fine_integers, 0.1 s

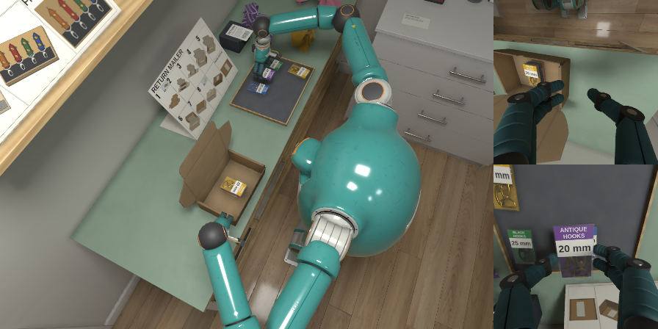R 487 -402 954, 0 0 -100, -1 100 0, 51, tips 0 -35 145, 12 33 146, -12 33 146. L 311 312 1018, 16 -26 -95, 1 97 -26, 35, tips 0 26 146, 12 -25 147, -12 -25 147. Base. Camera 77 483 2032, 23 -37 -90, -90 -43 -5
48667,-40186,95445,196,-31382,-7,5072,0,-3474,14524,1151,3310,14641,-1152,3306,14624,31052,31216,101840,-127,29508,-3886,3453,0,2623,14563,1151,-2537,14657,-1152,-2543,14669,0,0,0

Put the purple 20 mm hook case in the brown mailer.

47001,-36177,96643,66,-31309,-117,3597,0,-2074,14224,1151,2120,14431,-1152,2116,14419,31079,31203,101835,-129,29509,-3882,3470,0,2623,14560,1151,-2549,14651,-1152,-2556,14663,3,9,0
